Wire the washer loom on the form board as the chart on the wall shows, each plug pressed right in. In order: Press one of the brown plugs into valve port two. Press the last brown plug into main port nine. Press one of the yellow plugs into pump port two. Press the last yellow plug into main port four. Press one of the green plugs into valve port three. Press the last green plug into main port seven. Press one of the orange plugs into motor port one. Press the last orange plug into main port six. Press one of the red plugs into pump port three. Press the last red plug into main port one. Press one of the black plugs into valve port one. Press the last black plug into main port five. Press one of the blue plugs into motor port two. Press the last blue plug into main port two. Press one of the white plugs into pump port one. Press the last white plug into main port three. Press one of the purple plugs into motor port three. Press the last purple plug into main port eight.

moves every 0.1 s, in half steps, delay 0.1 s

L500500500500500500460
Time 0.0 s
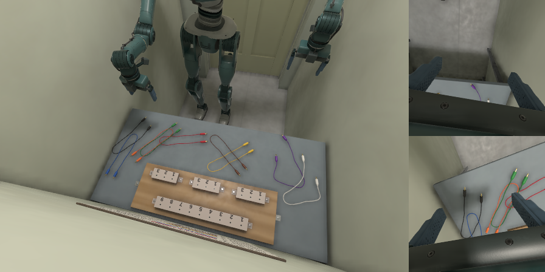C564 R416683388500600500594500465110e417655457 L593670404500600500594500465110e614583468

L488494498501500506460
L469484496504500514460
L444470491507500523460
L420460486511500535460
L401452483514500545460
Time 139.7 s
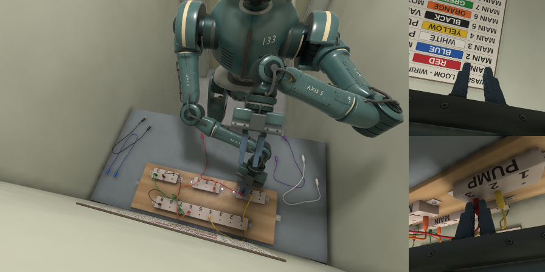C564 R523717282468574441588499452009e476664350 L517618283481557420597500476023e595613311

hold
R500496502500500500513
hold
hold
hold
R501494506
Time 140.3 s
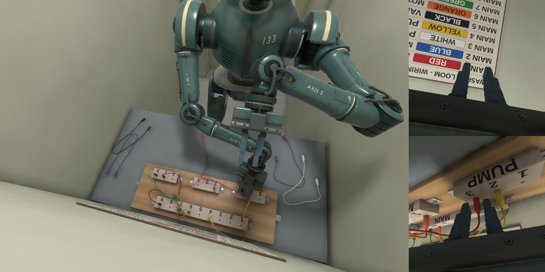C564 R524717282469574441588499452022e475664350 L517618283481557420597500476023e595612311

R506476517
R508460533499494496500
R505452552497484486500
R494458565494472477510
R479474571492462469500e368510535
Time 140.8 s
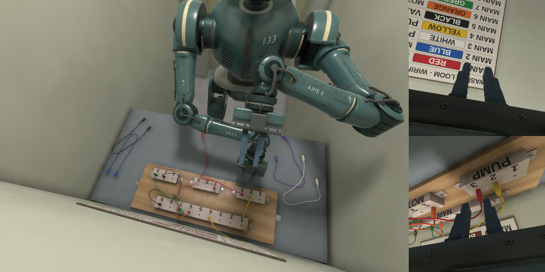C564 R525708291479575437591492459022e469664350 L517618283481557420597500476023e595612311

R465490575492456467500e351504554
R454500579494452468500e346496575
R445510586501450473500e348478591
R438516592509448479500e361456594
R439516594522452488500e385434576
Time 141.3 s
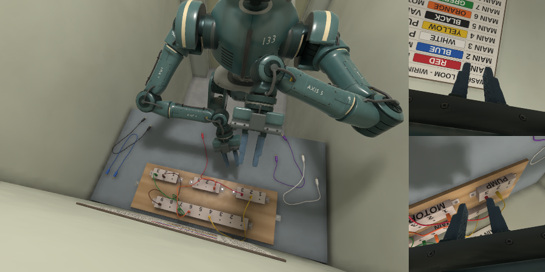C564 R513707312527573437594465499032e430664366 L517618283480557420597500476023e595613311

R439516587535458500500e418418543
R447512575546466509500
R452512565549472517500
R459510558550478520500
R462508553553480524500
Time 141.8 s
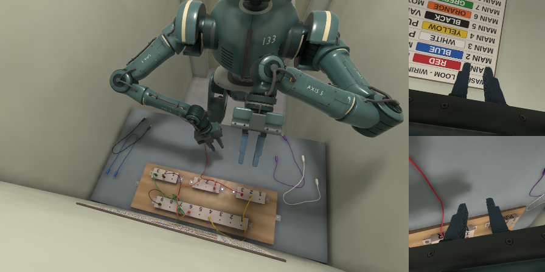C564 R499710333538590477592466518032e411645376 L517618283481557420597500476023e595613311

R465506548553482524500
R467506543552484526500
R469508543552486528500
R471508540552488528500
R470508538550488527500
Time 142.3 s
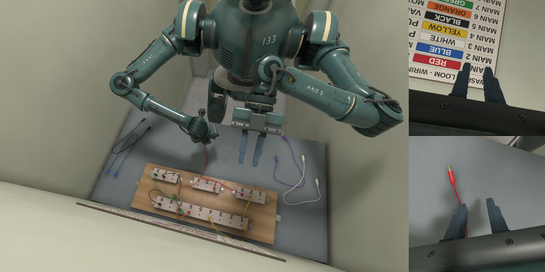C564 R490712346515595527596479518032e416639366 L517618283481557420597500476023e595613311

R471508540550488529500
R473512540548490529500
R476516535544492526500
R480520526536492522500
R487520516529494518500
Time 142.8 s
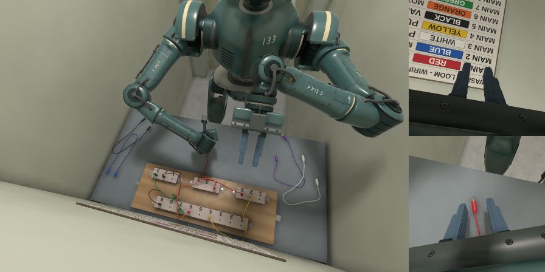C564 R482715356489575565597495522032e428643356 L517618283481557420597500476023e595613311

R496516507517496512500
R499508504
hold
hold
hold
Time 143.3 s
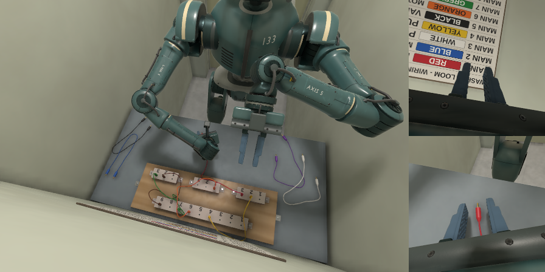C564 R481717357483567572597499524032e434647353 L517618283481557420597500476023e595613311

R499510496500502500488
R497520497e506504499
R495532497500504500500e508508498
R495536497
R498534499
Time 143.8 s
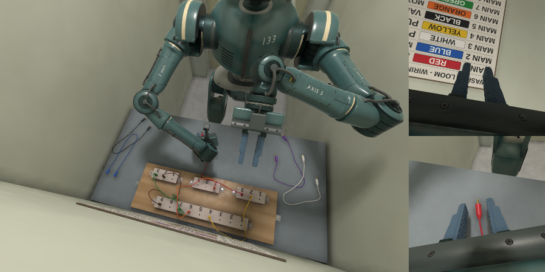C564 R481721357484567573597500522032e435648353 L517618283481557420597500476023e595613311

R500526498
R500518498
R500512500
hold
R500504500498502500500
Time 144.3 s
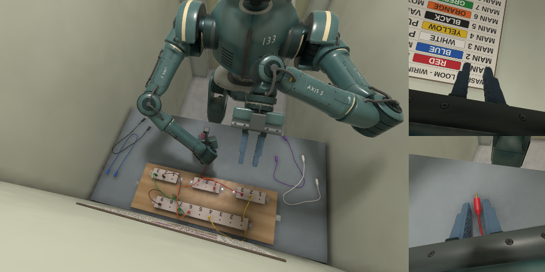C564 R480727356484567573598500522020e437651353 L517618283481557420597500476023e595613311

R500504500498502500480
hold
R500504502500500500500
hold
hold
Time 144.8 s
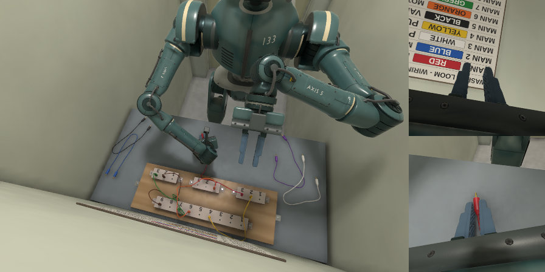C564 R481727356484567573598500521010e437651353 L517618283481557420597500476023e595613311

hold
R502486493
R506466484496500499500
R511440470488498495500
R516422457481498490500
R521414443476498485500
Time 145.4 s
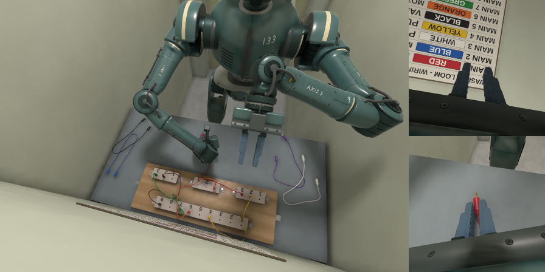C564 R482718351485572568598499522009e435647352 L517618283481557420597500476023e595613311

R526414430471496482500e485436491
R531422418465496482500
R535430407460494481500
R538442398458494480500
R541452391456494480500
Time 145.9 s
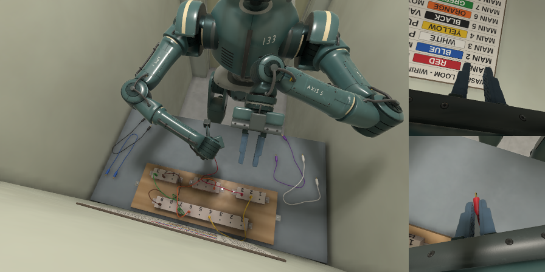C564 R490697330497591542596490528009e432632350 L517618283481557420597500476023e595613311

R544462386454494481500
R545472384452492479500e517480487
R544480380450492480500e516488490
R544484378448492482500
R545492375448494482500
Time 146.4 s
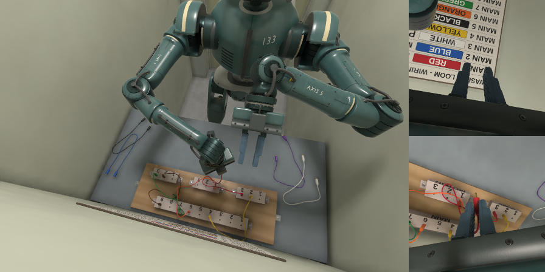C564 R502689298514599500591487539009e437626347 L517618283481557420597500476023e595613311

R546500377451494483500
R546508377453494485500
R545520382455494486500e548532484
R540538389458496488500e550536487
R536556403463496491500
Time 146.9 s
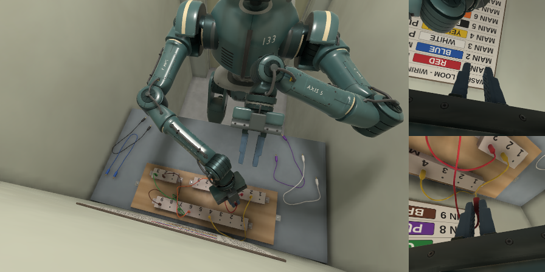C564 R514690266528588461587494549009e447632343 L517618283481557420597500476023e595613311

R527576427467496492500
R517584452474498494500
R507576478483500496500
R502558493
R500534500
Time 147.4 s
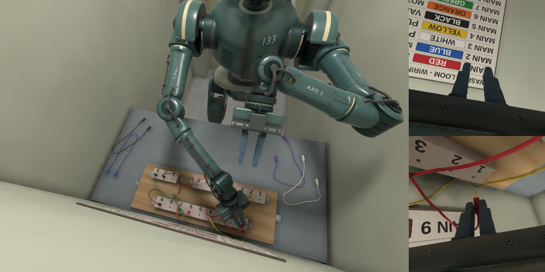C564 R520708252534574443586500551009e459646342 L517618283481557420597500476023e595613311

R500514500500500500500
hold
hold
R499506502500500502500
R499514504
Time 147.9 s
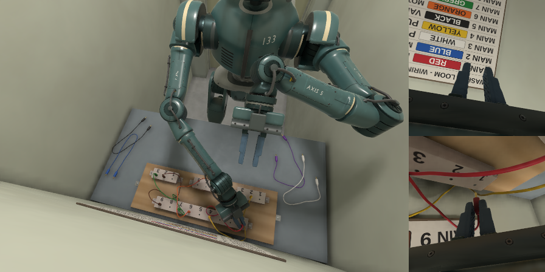C564 R520711252534574442586500551009e461648343 L517618283481557420597500476023e595613311

R499518504500500502500
R498518500
R500512498
R503508497
R501508498
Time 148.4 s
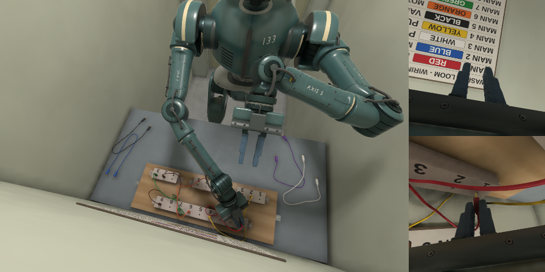C564 R520715252534575443586501551009e462650343 L517618283481557420597500476023e595613311

R498512500502500501500
R497520503
R497526503503500503500
hold
R495518503
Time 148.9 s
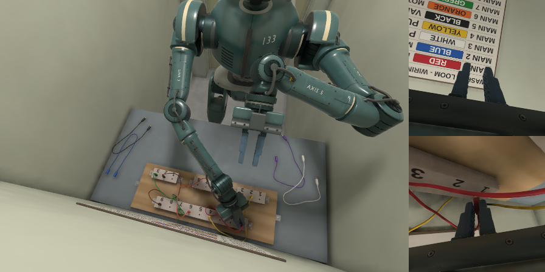C564 R520716252534575443586501552009e463651344 L517618284481557420597500476023e595613311

hold
hold
R495528503507502502500
R495538503509502504500
R493544506
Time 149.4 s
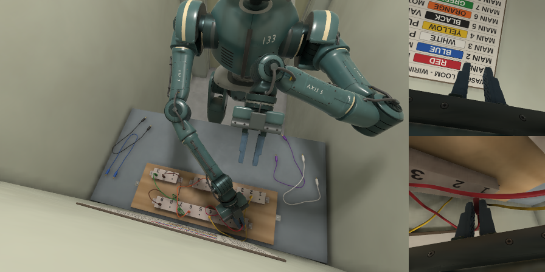C564 R520717252534575443586501551009e464651344 L517618284481557420597500476023e595613311

R491548506510500506500
R492552508
R490558509512502507500
hold
hold
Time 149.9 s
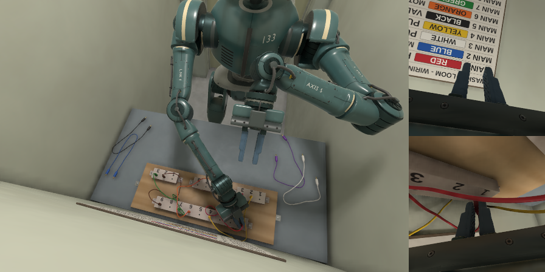C564 R520718252534575443586500552008e466652344 L517618285481557420597500476023e595613311

R491546506510502506500
R495534503507500504500
R497522503505500503500e501498498
R498510500502500501500
R498502499500500502500
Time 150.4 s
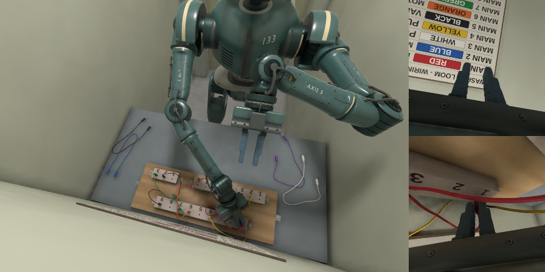C564 R520718252534575443586500552008e464652344 L517618284481557420597500476023e595613311

R500496498498500500500
R499494496
hold
hold
Re501490496
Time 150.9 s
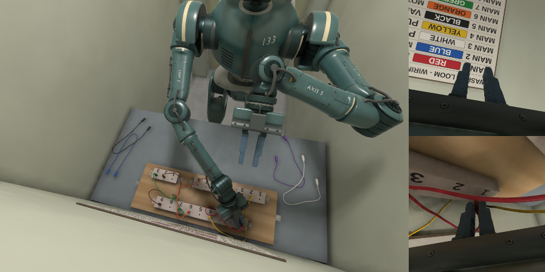C564 R520718252534575443585500552008e463651343 L517618283481557420597500476023e595613311

Re500478492
Re501470489
Re503468489
Re505468488
Re506470490
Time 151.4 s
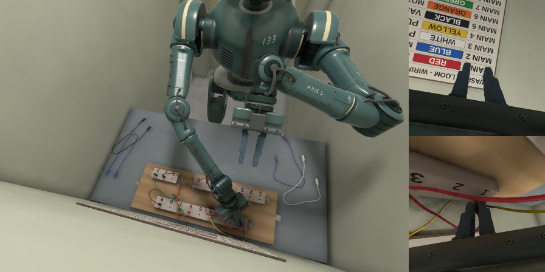C564 R520718252534575443585500552008e464646342 L517618283481557420597500476023e595612311

hold
Re505484495
hold
hold
R500500500500500500500
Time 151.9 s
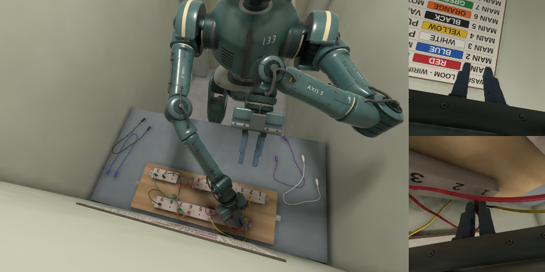C564 R520718252534575443585500552008e466642340 L517618283481557420597500476023e595612311

hold
hold
hold
R500500500500500500514
hold
hold
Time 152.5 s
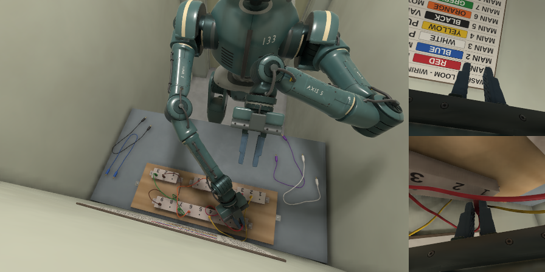C564 R520717252534575443585500552014e466642340 L517618283481557420597500476023e595613311

hold
hold
R497488505498500500500
R491470515
R477454531501502498500
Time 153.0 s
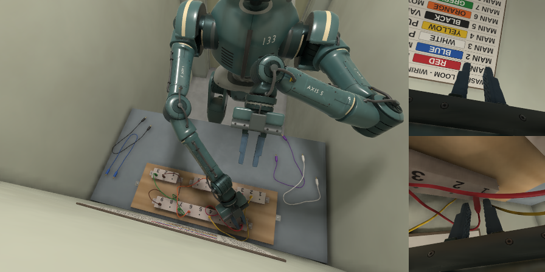C564 R520716253534575443585501552022e465641340 L517618283481557420597500476023e595613311

R461446551509504496510
R447446567515506494500e413426515
R435452578523508492500e408434527
R427462586528510489500e405448540 Le500500500
R423470589532512488500
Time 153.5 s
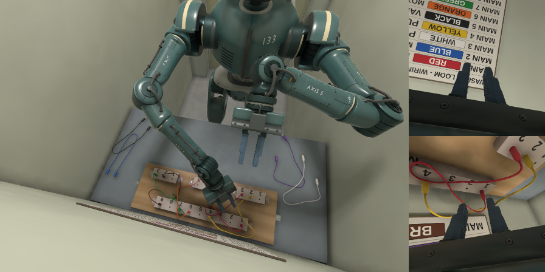C564 R506703269535580450588490546032e445623343 L517618283480557420597500476023e595613311

R421474590534512489500
R421480590536512489500
R417482589538514488500e423488564
R417484589541516490500e432488566
R415484591543518491500e442488564
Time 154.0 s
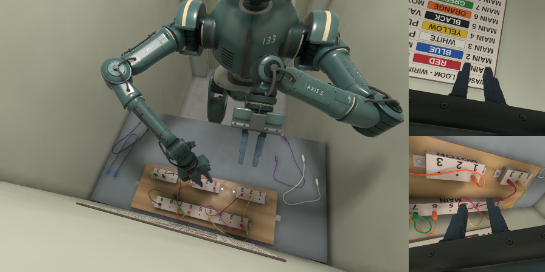C564 R485696292538588472591469528032e421616358 L517618283481557420597500476023e595612311

R417488591544518493500
R415494591546518493500
R415498591546518495500
R415502591547518497500
R417506591545518499500e475500547
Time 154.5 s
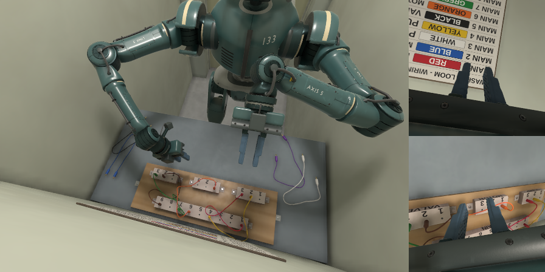C564 R462694316541591501591459497032e407615375 L517618283481557420597500476023e595612311

R414512592547520499500e477500549
R413516590546518501500e482506542
R415518589544516503500e483520539
R415522589545516505500e485522539
R416526587543516506500e488524534
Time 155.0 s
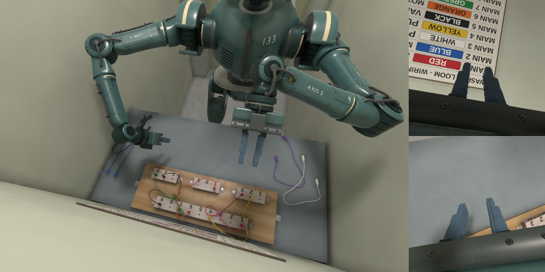C564 R440697340542585531589468466032e401617388 L517618283481557420597500476023e595612311

R416528587541516506500e488526534
R418530586537514507500
R418536584535510508500
R426544576531508507500
R438554565527508508500
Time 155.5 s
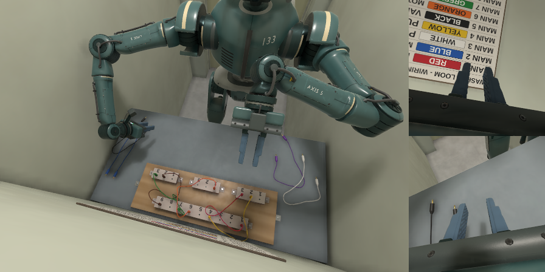C564 R418706363543573553584489447032e399624396 L517618283481557420597500476023e595613311

R457554544520506505500e506536490
R477548522514504505500e508534484
R492534508e506520484
R499516502502500501500
hold
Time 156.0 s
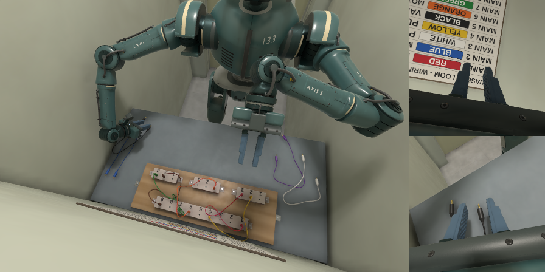C564 R410717371543567561582500443032e400631394 L517618283481557420597500476023e595613311

hold
R500502498500500500488
R497510497
R497520497
R499530496
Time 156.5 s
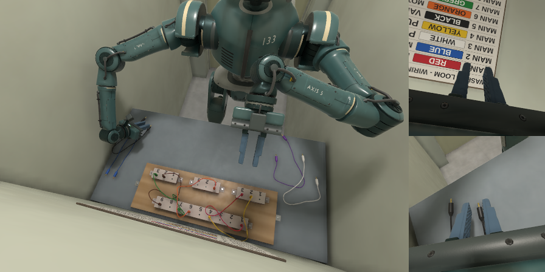C564 R409719371543567561582500443020e401632392 L517618283481557420597500476023e595613311

R499536494
R497534497
R500528498
R500518500
R500512500
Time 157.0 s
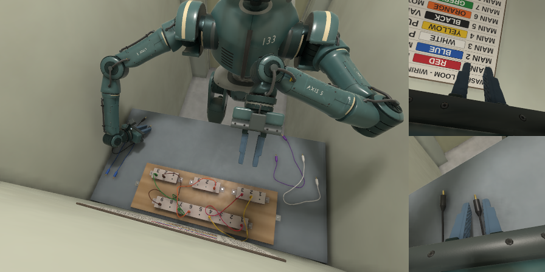C564 R409727370543566561582500443020e403638388 L517618283481557420597500476023e595613311

hold
hold
R500506500498500500480
hold
hold
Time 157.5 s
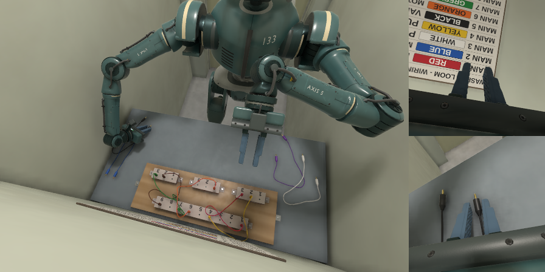C564 R409727371543566562582500443018e403638387 L517618283481557420597500476023e595613311

hold
hold
hold
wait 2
R502488493498502500500
R501466489501504504500
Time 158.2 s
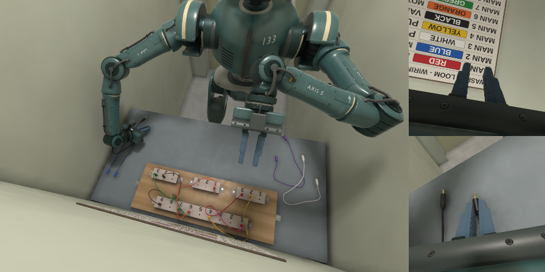C564 R409727371542567561582500443008e403638387 L517618283481557420597500476023e595613311

R499438486510514514500e490458509
R501418481516524525500
R502408477518532533500
R504408474519536536500
R505412472517536537500
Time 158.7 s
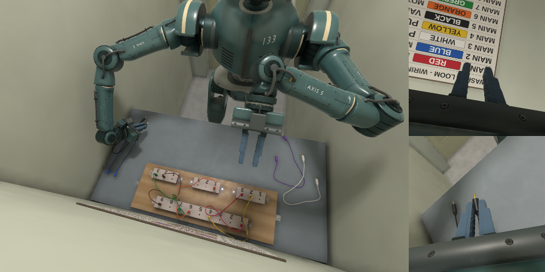C564 R409711366541568561570519431008e400628391 L517618283481557420597500476023e595612311

R509414469516538539500
R510416467512538540500
R510416467508538539500e498462515
R512416464503540538500e499456515
R513418462499540539500
